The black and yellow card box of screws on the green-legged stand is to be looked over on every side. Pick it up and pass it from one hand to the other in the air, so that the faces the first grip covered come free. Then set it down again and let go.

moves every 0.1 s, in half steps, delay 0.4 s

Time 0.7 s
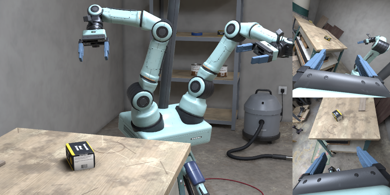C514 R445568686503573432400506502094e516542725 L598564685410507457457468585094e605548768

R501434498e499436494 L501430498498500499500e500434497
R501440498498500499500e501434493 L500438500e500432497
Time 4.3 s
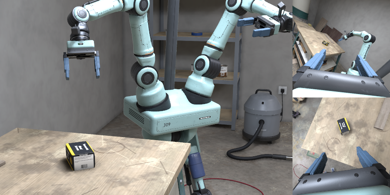C514 R445575616512586450402501478094e486513702 L598537685410507457457468585094e605517767

R501586376509488505500e416624387
R503594383511488506500
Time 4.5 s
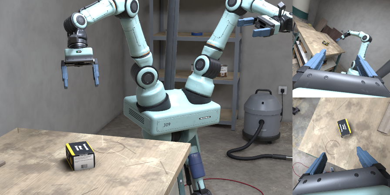C514 R445581607513587453403501474094e475517698 L598537685410507457457468585094e605517767

R504594397509490505500
R504588416509492505500
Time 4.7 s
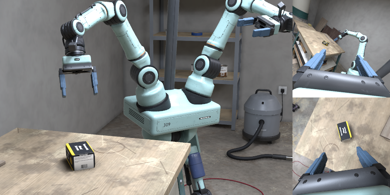C514 R445586597515588456405501470094e463524692 L598537685410507457457468585094e605517767

R505574440
R506556461
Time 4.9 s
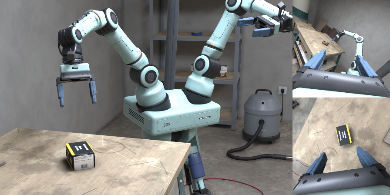C514 R445590590515589458405501467094e456533684 L598537685410507457457469585094e605517767

R505534478
hold
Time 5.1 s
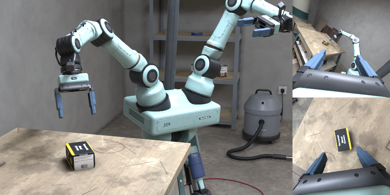C514 R445599579516591461407501464094e453542675 L598537685410507457457468585094e605517767

hold
hold
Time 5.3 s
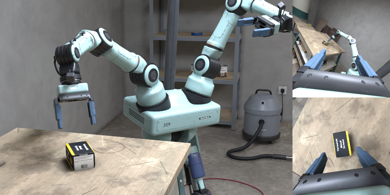C514 R446605573516592464408501462094e453550668 L598537685410507457457468585094e605517767

hold
R500510503
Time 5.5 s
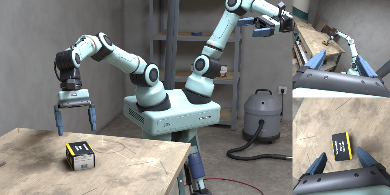C514 R446609571515592464408500462094e454553665 L598537685410507457457468585094e605517767

R500524503
R501546496
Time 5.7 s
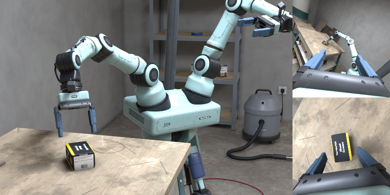C514 R446609571515592464408500462094e454554665 L598537685410507457457469585094e605517767

R503566487500502500500
R507576479
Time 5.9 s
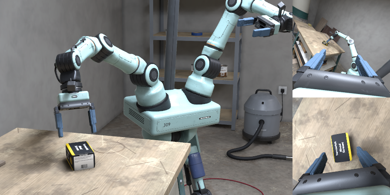C514 R447609570515592464408500462094e454554665 L598537685410507457457468585094e605517767

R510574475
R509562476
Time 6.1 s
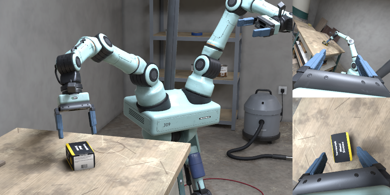C514 R447610571515592464408500462094e454554665 L598537685410507457457468585094e605517767

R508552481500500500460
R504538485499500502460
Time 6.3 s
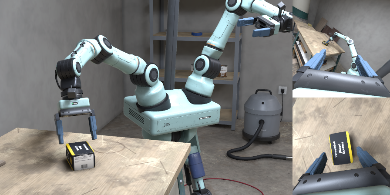C514 R447616570515592464407500462094e453555664 L598537685410507457457468585094e605517767

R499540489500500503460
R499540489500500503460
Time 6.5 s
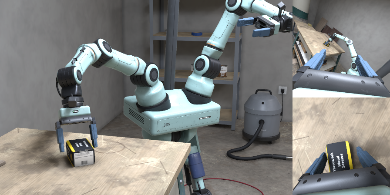C514 R448622568515592464407500462094e454558662 L598537685410507457457468585094e605517767

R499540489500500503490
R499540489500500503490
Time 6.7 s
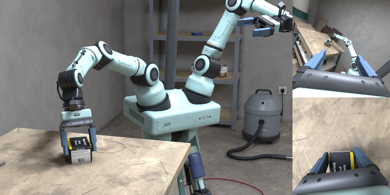C514 R449623567516592463407501462075e454561661 L599537686410507457457469585094e605517767

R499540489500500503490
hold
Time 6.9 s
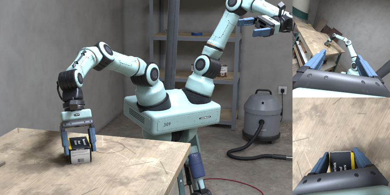C514 R449623567516592463407501462075e454562660 L599537686410507457457469585094e605517767

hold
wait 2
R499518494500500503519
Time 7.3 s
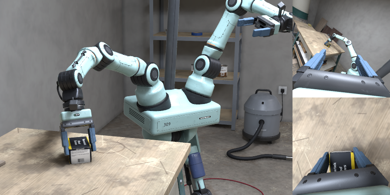C514 R449623567516592463407501462075e454562660 L599537686410507457457469585094e605517767

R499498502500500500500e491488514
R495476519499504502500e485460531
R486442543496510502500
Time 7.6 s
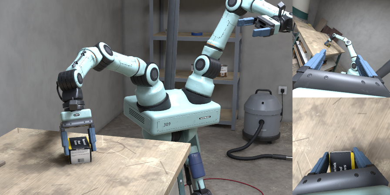C514 R449623567516592463407501462075e454562660 L599537686410507457457469585094e605517767

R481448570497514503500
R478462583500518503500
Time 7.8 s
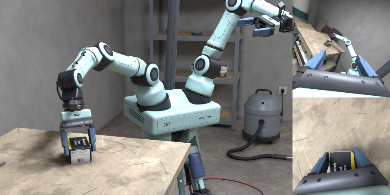C514 R449624567516592464407501462088e454562660 L599537686410507457457469585094e605517767

R479476576502516501500
R484486564502512501500
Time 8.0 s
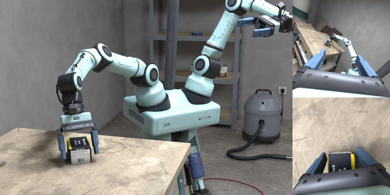C514 R448624566516592464407502463094e453561661 L598537685410507457457468585094e605517767

R491492542
hold
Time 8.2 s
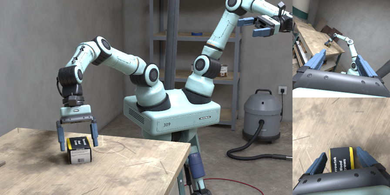C514 R448621570515592463406501465094e452555666 L598537685410507457457469585094e605517767

hold
hold
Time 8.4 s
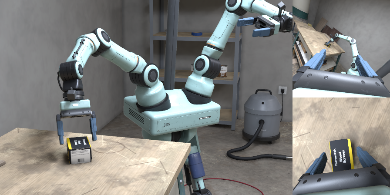C514 R445617577512592462405500470094e451547672 L598537685410507457457469585094e605517767

hold
hold
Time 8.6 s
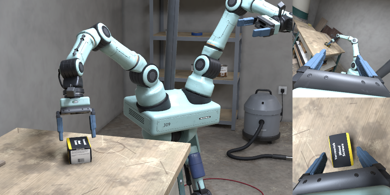C514 R444616582511592462404500472094e451543675 L598537685410507457457469585094e605517767

R501510496
R502524491
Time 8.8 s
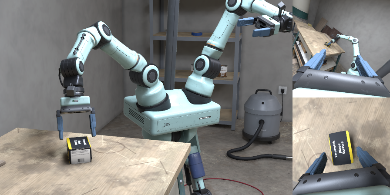C514 R444616583511592462404500473094e451543676 L598537685410507457457469585094e605517767

R503540484
R504550480500502500500
R507550479
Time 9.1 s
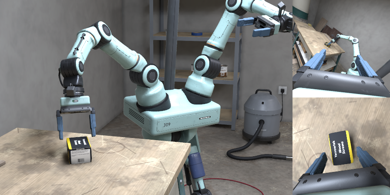C514 R444616583511592462404500473094e451543676 L598537685410507457457469585094e605517767

R505546481500502500460
R504534485500500500460
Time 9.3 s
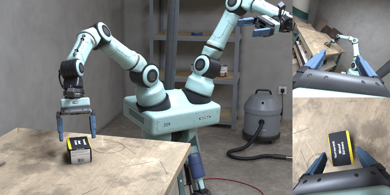C514 R444618582511592462404500473094e451543675 L598537685410507457457469585094e605517767

R502522491500500500460
R501516496500500500490
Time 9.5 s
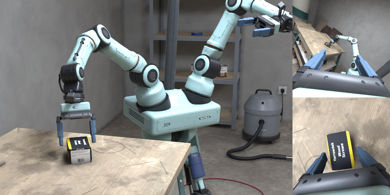C514 R444622580511592462404500473094e451545674 L598537685410507457457469585094e605517767

R501516496501500498490
R501516496501500498490
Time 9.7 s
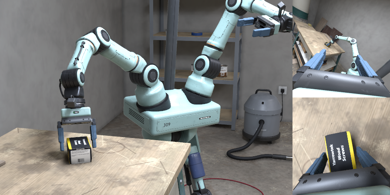C514 R445625579510592462404500474078e451548672 L598537685410507457457469585094e605517767

hold
hold
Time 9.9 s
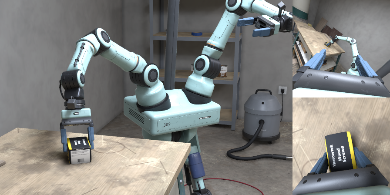C514 R445626579510592462404500474076e451549671 L598537686410507457457469585094e605517767

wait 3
R506504499 L493504489
R513488500500498500500 L487510481503500500500
R529464506502492501500e507478514 L475520467507502501500
R545440511502484501500e510466519 L467530455512504505500
R554426516499472502500e511464522 L456542443519506508500
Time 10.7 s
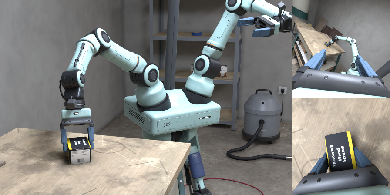C514 R445626578510592462404500474076e451549671 L598537686410507457457469585094e605517767

R556428520499460502500 L446550433528508510500
R558440521499452502500 L438558421534508512500
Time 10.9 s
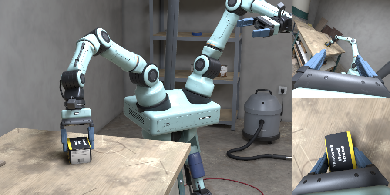C514 R446626578510592462404500473076e451549671 L597538684410507457457468585094e605517767

R558448521500446503500 L432562416537508512500
R561452524500446503500 L429564413538508513500
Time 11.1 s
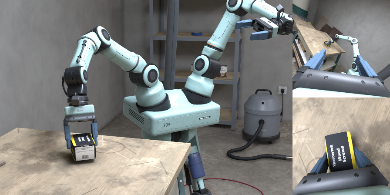C514 R449621579512592463405500469076e451547672 L595540680409507458459465584094e606518765

R563458524500446503500 L430564414538508513500
R565462525499446502500 L429564413538510513500
